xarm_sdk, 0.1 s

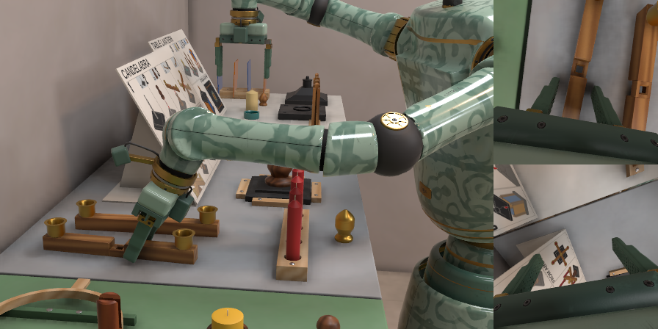R 517 -339 202, 0 0 -100, -94 34 0, 110. L 767 273 19, 41 -14 -90, -33 -95 0, 52. Base. Camera 732 1191 432, -14 -95 -29, -99 14 1
right.set_servo_cartesian([517.2, -339.4, 201.7, -179.8, 0.2, -109.9])
right.set_gripper_position(848)
left.set_servo_cartesian([767.4, 273.4, 19.2, 179.8, -25.7, -19.0])
left.set_gripper_position(401)
base.move(0.0, 0.0, 0.0)

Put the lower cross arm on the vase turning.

right.set_servo_cartesian([517.1, -339.5, 201.6, -179.8, 0.2, -109.9])
left.set_servo_cartesian([767.9, 273.3, 19.4, 179.8, -25.7, -19.0])
left.set_gripper_position(92)
base.move(0.2, -0.1, 0.0)
